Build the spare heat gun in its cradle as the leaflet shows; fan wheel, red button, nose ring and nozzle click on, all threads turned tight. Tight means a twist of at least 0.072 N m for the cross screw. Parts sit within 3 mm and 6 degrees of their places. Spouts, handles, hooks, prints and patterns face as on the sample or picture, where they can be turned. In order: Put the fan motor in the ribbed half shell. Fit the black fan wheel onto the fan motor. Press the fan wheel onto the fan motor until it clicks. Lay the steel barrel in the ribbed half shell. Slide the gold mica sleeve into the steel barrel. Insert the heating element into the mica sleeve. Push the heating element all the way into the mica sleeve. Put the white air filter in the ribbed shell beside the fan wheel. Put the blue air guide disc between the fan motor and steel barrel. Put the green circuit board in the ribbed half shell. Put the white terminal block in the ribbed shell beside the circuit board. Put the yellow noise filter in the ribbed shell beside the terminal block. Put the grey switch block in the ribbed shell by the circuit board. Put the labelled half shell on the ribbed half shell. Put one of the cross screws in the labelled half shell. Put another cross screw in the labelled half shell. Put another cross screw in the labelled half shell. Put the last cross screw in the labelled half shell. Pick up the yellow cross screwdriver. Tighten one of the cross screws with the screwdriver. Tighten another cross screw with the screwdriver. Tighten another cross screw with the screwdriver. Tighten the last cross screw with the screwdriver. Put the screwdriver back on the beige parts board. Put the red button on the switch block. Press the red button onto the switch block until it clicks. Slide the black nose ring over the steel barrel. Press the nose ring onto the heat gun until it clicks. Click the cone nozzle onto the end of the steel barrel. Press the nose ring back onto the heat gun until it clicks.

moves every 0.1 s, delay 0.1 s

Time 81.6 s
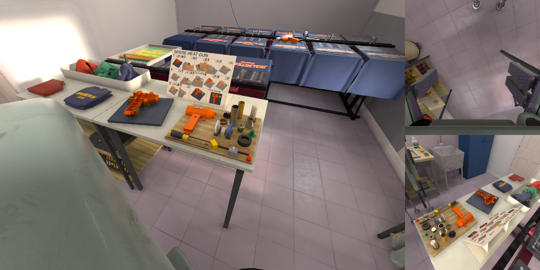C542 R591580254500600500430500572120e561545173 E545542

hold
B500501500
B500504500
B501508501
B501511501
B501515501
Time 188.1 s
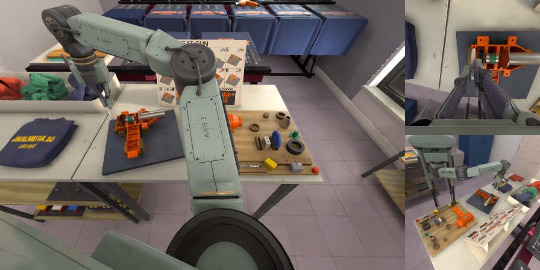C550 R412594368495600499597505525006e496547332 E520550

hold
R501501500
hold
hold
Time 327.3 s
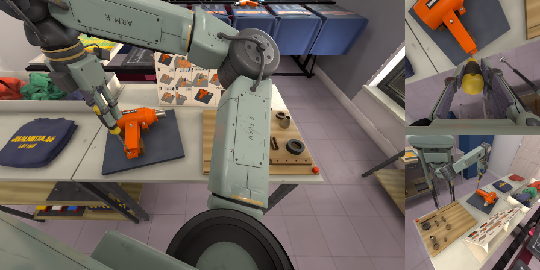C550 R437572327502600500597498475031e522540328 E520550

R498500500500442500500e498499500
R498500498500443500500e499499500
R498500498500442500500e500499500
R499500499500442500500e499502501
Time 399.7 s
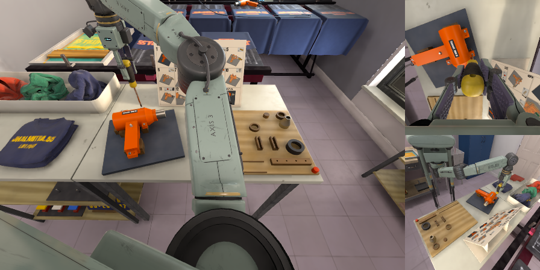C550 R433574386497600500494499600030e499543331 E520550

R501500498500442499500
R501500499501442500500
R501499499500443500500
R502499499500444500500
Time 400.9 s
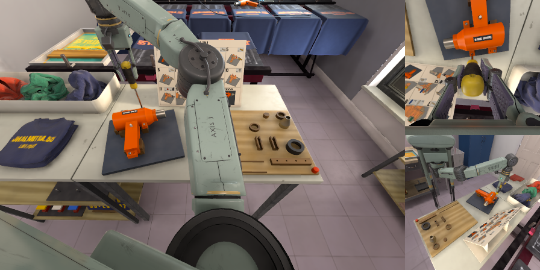C550 R434575385499600499401499490030e499546332 E520550

hold
R499503500499512500500
R499503500499527500500
R498503500500541500500
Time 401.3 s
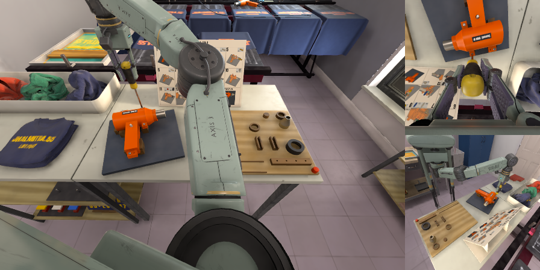C550 R434575385499600499400499497030e499546332 E520550

R498503501500552501500
R498503501499558501500
R498503502499559501500
R498503502499559501500
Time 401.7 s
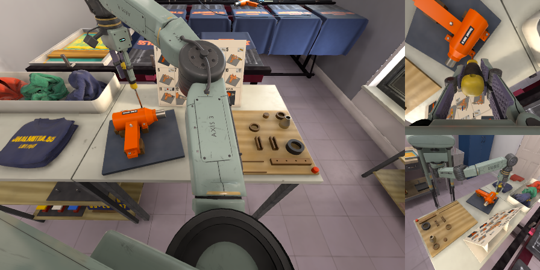C550 R433575385498600500430499571030e499545331 E520550

R499503502500559501500
R500504502500559500500
R500504503499560501500
R500504503499559501500
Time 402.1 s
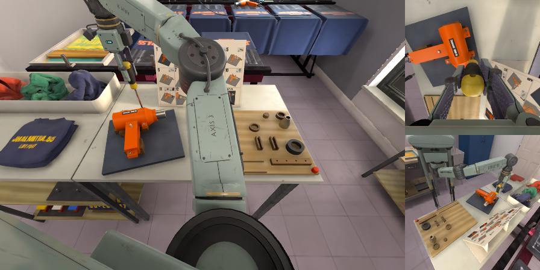C550 R433575386498600501510499600030e500543331 E520550

R500504502500560500500
R501504502500559500500
R502504502499559501500
R502504502499560501500
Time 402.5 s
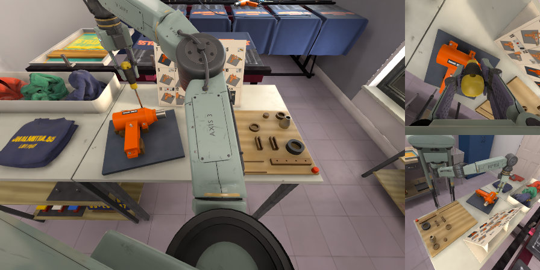C550 R433575387499600502583499556030e500541330 E520550

R501504501499559500500
R501504500500560500500e500500500
R502504499500559500500
R502504500499560501500
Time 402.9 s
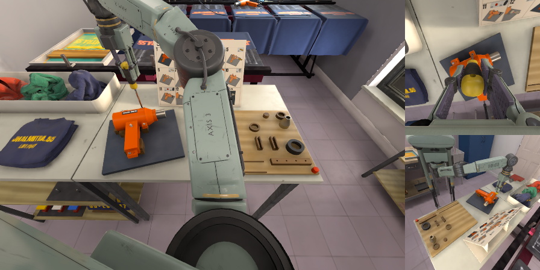C550 R434575387501600503596500472030e499540329 E520550

R502504500499560501500
R501504499499560500500
R500504498499557500500
R500504499499547500500
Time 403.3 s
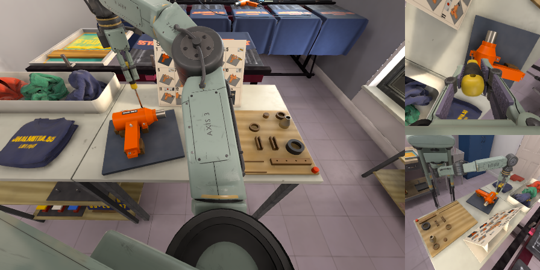C550 R434575387502600501539500408030e499538329 E520550

R500503499499533500500
R500501500499515500500
R500498500500498500500
R500497500500485500500
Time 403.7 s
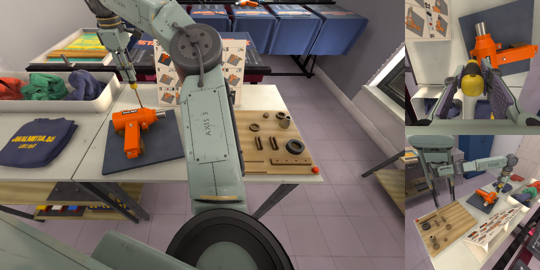C550 R435575386502600500503500400030e499537328 E520550

R500496500500474500500
R499497501500460500500
R499499502500449500500
R499500502500443500500
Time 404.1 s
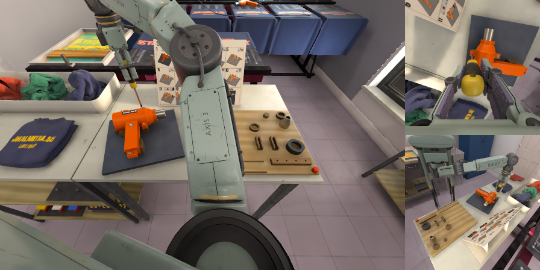C550 R434574386502600501548500413030e498538328 E520550

R499500501500442500500
R498500501500443500500
R498500501500444500500
R498500500500442500500
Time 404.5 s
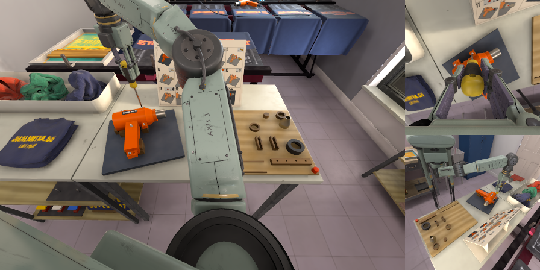C550 R434574387501600502598500481030e499540329 E520550

R499500499500443500500
R499499499500443500500
R498500499500443500500
R498500499500443500500
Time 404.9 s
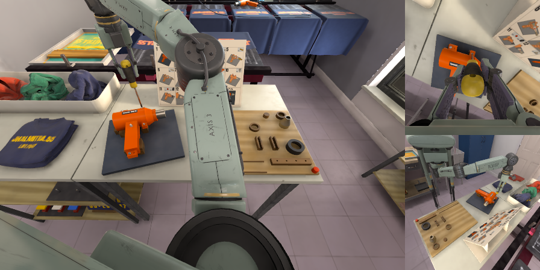C550 R433574387499600502585500553030e499541330 E520550

R499500498500442500500
R500499498500443500500
R500500498500442500500
R500500498500444500500
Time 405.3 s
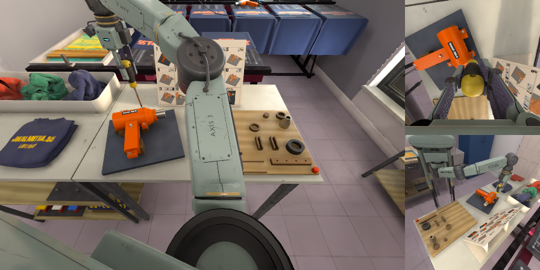C550 R433574386498600501503499600030e499543331 E520550

R501500498500443500500
R501500499500443500500
R501500499500442500500
R501500499500443500500
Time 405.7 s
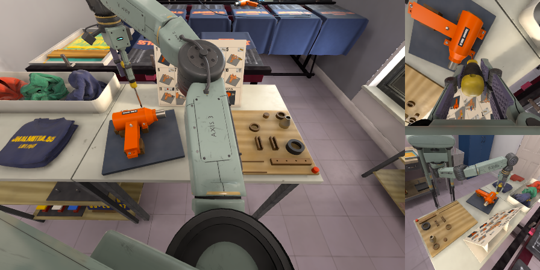C550 R433574385498600499426499568030e499545331 E520550

R502500499500444500500
R502500500500455500500
R501501500500468500500
R500502500500483500500
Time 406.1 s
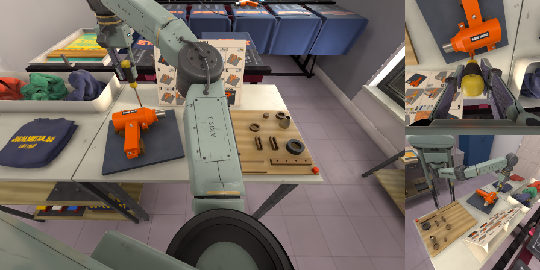C550 R434574385499600498400499500030e499546332 E520550

R500503500
R500504500500499500500
R500505500
R500505500500500500500
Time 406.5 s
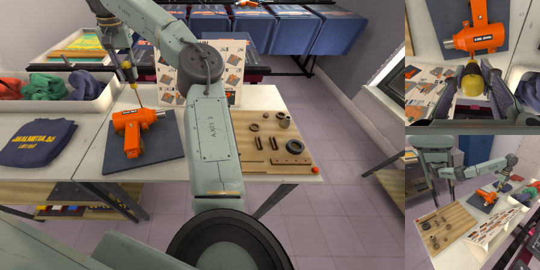C550 R434575385499600498401499490030e499546332 E520550

hold
hold
R499504501499513500500
R498504501499527500500
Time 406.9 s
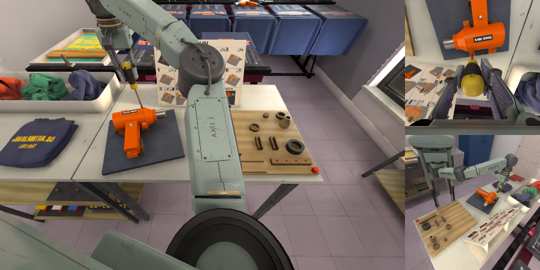C550 R434575385499600499400499492030e499547332 E520550

R498504501500541500500
R498504501500553501500
R498504501500559501500
R498504502500559501500
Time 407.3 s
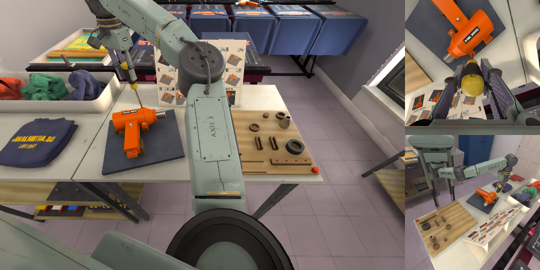C550 R433575385498600499416499555030e499546332 E520550

R499504502499559501500
R499504503499558501500
R499504503500560500500
R500504502500559500500
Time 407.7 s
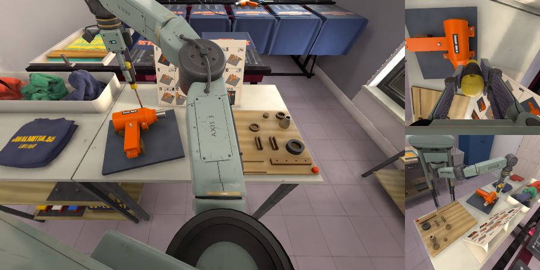C550 R433575386498600500478499597030e500544331 E520550

R501504502500559501500
R501504503499560501500
R501504502499560500500
R501504501500559500500
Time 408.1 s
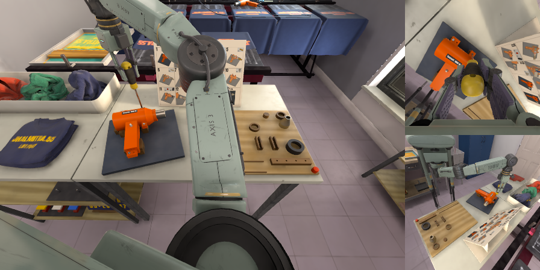C550 R433575387498600502569500572030e500542330 E520550

R502504501500559500500
R502505502499560501500
R501505501499560500500
R501505500499560500500
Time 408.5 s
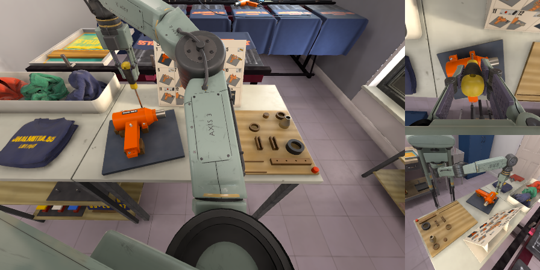C550 R434575387500600502600500493030e500540330 E520550

R502505499499560500500
R502505499499558501500
R501505499499559500500
R500505499499558500500
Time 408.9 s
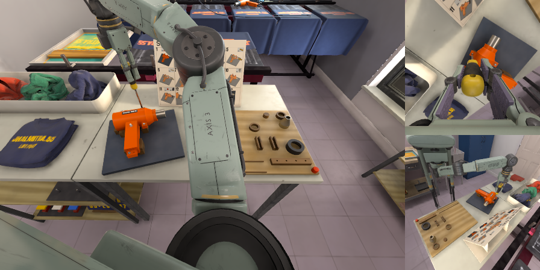C550 R434575387501600501558501419030e499538329 E520550

R500505499499547500500
R500504499499534500500
R500502500499515500500
R500499500499498500500
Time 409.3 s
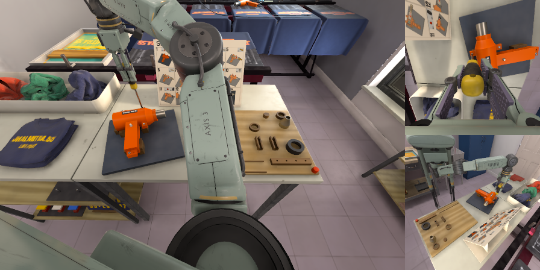C550 R434575386501600500502500400030e499537328 E520550

R500497500500485500500
R500497501500474500500
R500498501500460500500
R499499502500448500500
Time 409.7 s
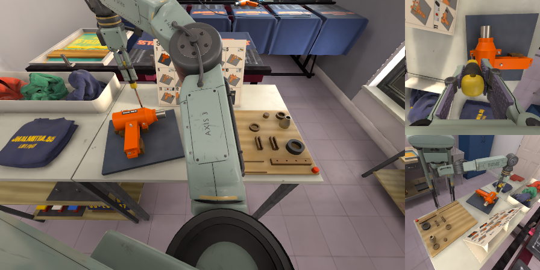C550 R435574386501600500531500405030e498537328 E520550

R499500502500445500500
R498500501500443500500
R498499500500442500500
R498500500500442500500
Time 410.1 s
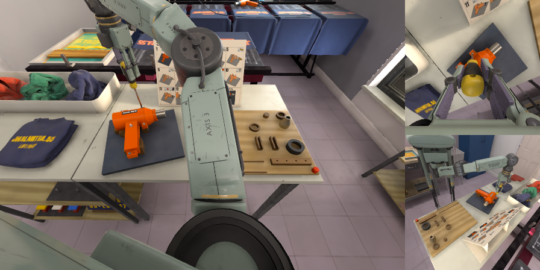C550 R434574387501600501592500460030e499539328 E520550

R498500500500443500500
R499500500500444500500
R499500499500444500500
R498500499500441501500
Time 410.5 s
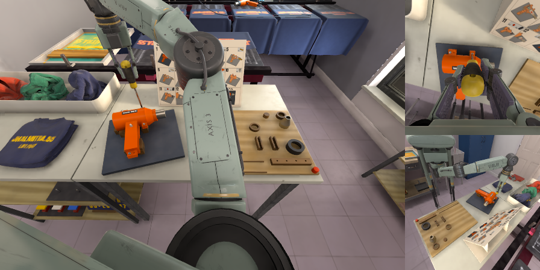C550 R433574387499600502590500543030e499541329 E520550

R499500499500442500500
R499500499500442500500
R499500498500443500500
R500500498500443500500
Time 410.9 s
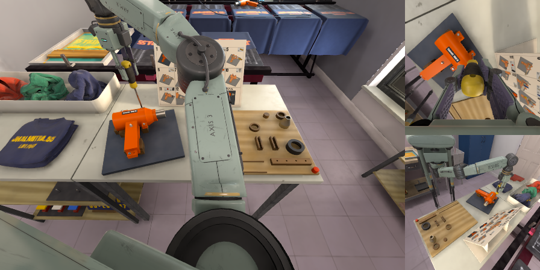C550 R433574386498600501525500597030e499543330 E520550

R501500498500443500500
R501500498500442500500
R501499498500443500500
R501499499500443500500
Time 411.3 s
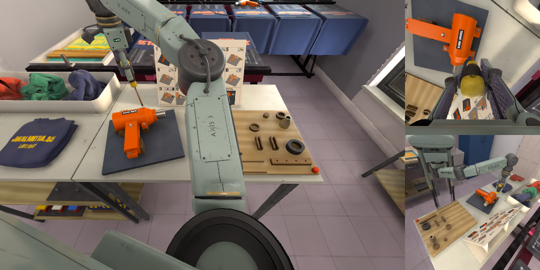C550 R433574385498600499443499582030e499544331 E520550

R501500499500441500500
R501500499500444500500
R501501500500455500500
R501501500500467500500
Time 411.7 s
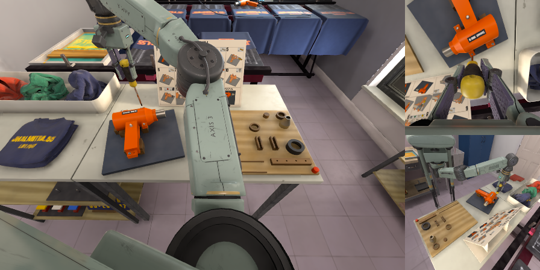C550 R433574385499600498401499513030e499546331 E520550

R501502500500482500500
R500503500
R500504500
R500504500
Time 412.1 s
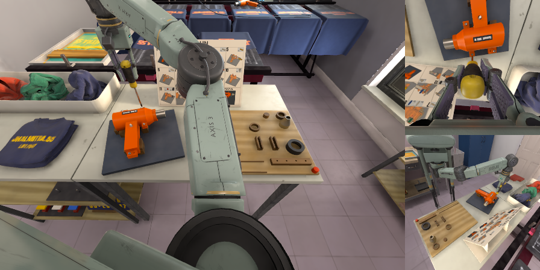C550 R434576385499600498401499490030e499546332 E520550

R500503500
R500503500500500500500
hold
R500503501
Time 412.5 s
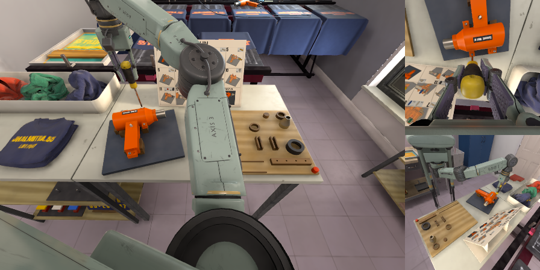C550 R434576385499600498401499490030e499547332 E520550

R500502501
R500499501498500500500
R500496501496500499500
R500495500
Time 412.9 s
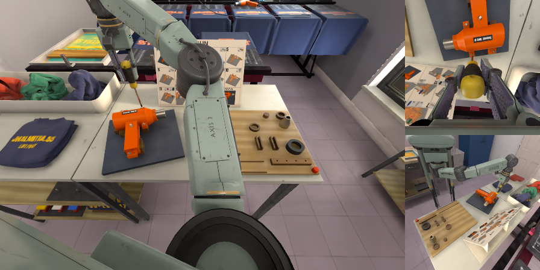C550 R434576385499600496401499490030e498547332 E520550

R500496500499501500500
R501498500
hold
R500501500
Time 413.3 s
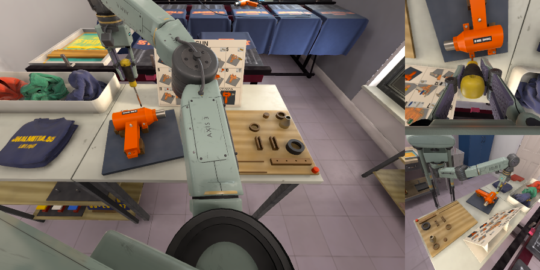C550 R434574385499600494400499490030e496546331 E520550

R500503500
R500504500
R500504500
R500503500500499500500
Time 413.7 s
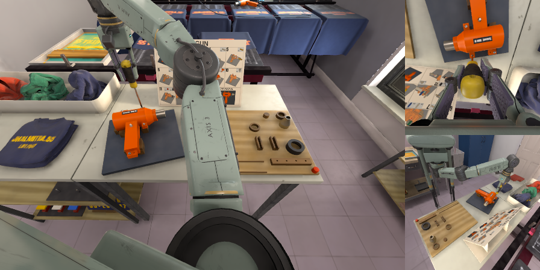C550 R434575385499600494400499491030e496547332 E520550

R500502500
hold
R500501500
hold
hold
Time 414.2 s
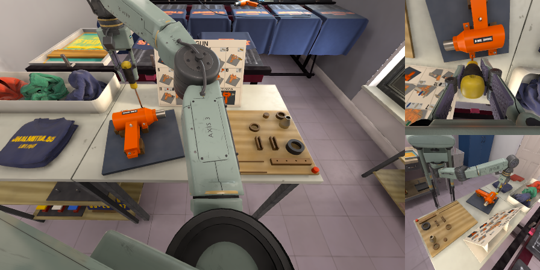C550 R434576385500600494401499490030e497547332 E520550

hold
R500501500
R500502500
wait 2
R500504500
R500505500
hold
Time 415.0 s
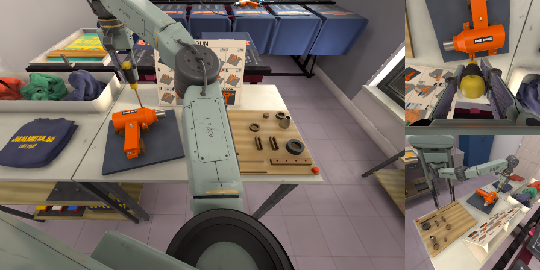C550 R434577385500600495401499490030e497547332 E520550

hold
R499505500499512500500
R498505500499527500500
R498505501499542500500
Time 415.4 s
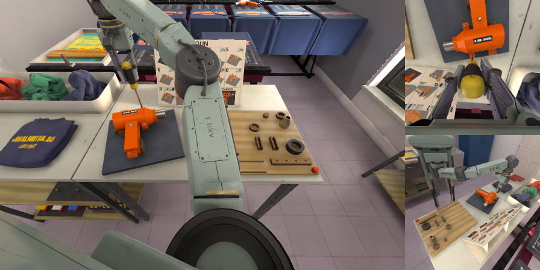C550 R434577385499600495400499497030e497547332 E520550

R498505501499552501500
R498505501499558501500
R498505501499559501500
R498505502499558501500
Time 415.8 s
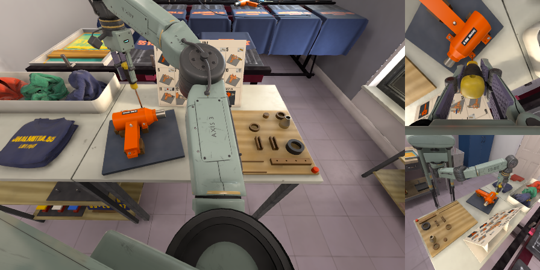C550 R433577386496600496423499564030e500546332 E520550

R499505502499559501500
R499505502499558501500
R499505502499559501500e507499500
R499505502499560500500e504499499
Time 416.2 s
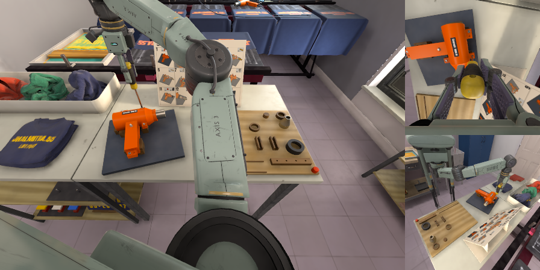C550 R433577386493600501499499600030e503545332 E520550

R500505502500559500500
R500505502500558500500
R501505502499559500500
R501505502499559500500
